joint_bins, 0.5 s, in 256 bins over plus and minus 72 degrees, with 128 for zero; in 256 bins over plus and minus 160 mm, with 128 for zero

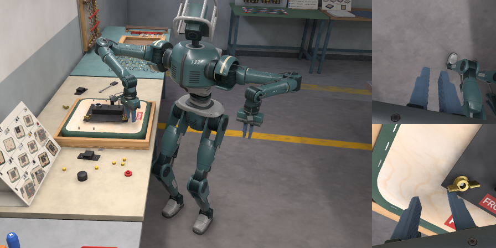R joints 108 44 -118 121 -86 71 86, 378 -169 109, 0 -1 -100, -22 -97 1, 39. L joints 72 102 -67 120 97 -94 26, 295 453 187, -1 -1 -100, 11 -99 1, 14. Torso joints 398. Base. Camera 1635 917 1030, -75 -44 -50, -53 85 4

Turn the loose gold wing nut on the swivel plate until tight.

127 133 128 119 130 130 101 90 128 128 128 128 128 128 128 33 128 128 128 128
